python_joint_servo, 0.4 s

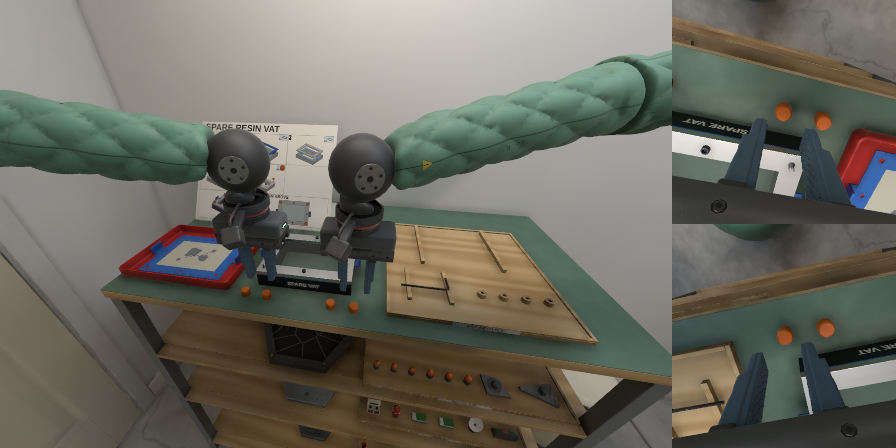R joints 125 42 -105 140 -67 77 -72, 456 -85 69, 0 0 -100, 28 96 0, 30. L joints 122 41 -106 134 111 -79 71, 510 83 69, 0 0 -100, 28 96 0, 30. Torso joints 457. Base. Camera 150 -11 380, 85 -11 -51, -13 -99 0
right.servo_j([2.175, 0.726, -1.841, 2.436, -1.170, 1.341, -1.261])
right.gripper.move(0.030)
left.servo_j([2.131, 0.721, -1.845, 2.333, 1.943, -1.370, 1.232])
left.gripper.move(0.030)
torso.move(0.457)
base.move(0.000, 0.000, 0.000)

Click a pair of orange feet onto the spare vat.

right.servo_j([2.159, 0.721, -1.849, 2.441, -1.193, 1.333, -1.251])
left.servo_j([2.117, 0.720, -1.853, 2.338, 1.923, -1.361, 1.238])
